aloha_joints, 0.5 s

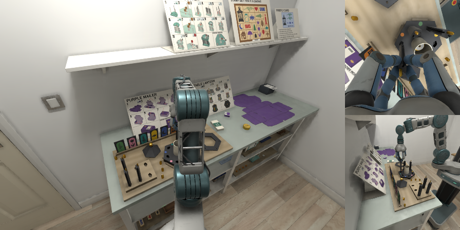R joints 44 -8 14 95 -1 71 -128, 487 -335 200, 0 1 -100, -6 100 1, 14, tips 0 -16 157, 17 0 157, 0 18 158, -16 0 157. Torso joints 583. Base. Camera 8 107 752, 63 -52 -58, -64 -77 0
[0.764, -0.137, 0.237, 1.666, -0.012, 1.244, -2.241, 0.09, 0.000, -0.016, 0.157, 0.017, 0.000, 0.157, 0.000, 0.018, 0.158, -0.016, 0.000, 0.157, 0.583, 0.000, 0.000, 0.000]

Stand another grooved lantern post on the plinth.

[0.766, -0.140, 0.251, 1.709, -0.005, 1.181, -2.247, 0.00, 0.000, 0.000, 0.148, -0.008, 0.000, 0.141, 0.000, -0.009, 0.141, 0.009, 0.000, 0.141, 0.583, 0.000, 0.000, 0.000]
